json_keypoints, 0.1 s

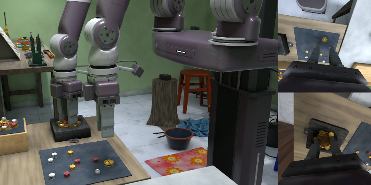R 477 -38 846, 1 0 -100, -44 90 0, 36. L 433 209 898, -1 0 -100, 7 100 0, 33. Base. Camera 631 869 1180, -38 -88 -27, -92 40 0
{"right": {"points": [475.9, -37.9, 965.7, 488.9, -62.7, 845.7, 464.4, -12.7, 845.7]}, "left": {"points": [434.3, 209.0, 1018.2, 434.9, 235.1, 898.1, 431.4, 182.4, 898.3]}, "base": [0.0, 0.0, 0.000]}

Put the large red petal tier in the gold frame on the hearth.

{"right": {"points": [476.2, -38.3, 965.0, 492.6, -69.8, 845.1, 461.5, -6.4, 845.0]}, "left": {"points": [434.7, 208.8, 1018.0, 435.3, 234.9, 898.0, 431.7, 182.2, 898.1]}, "base": [-0.2, 0.1, 0.000]}
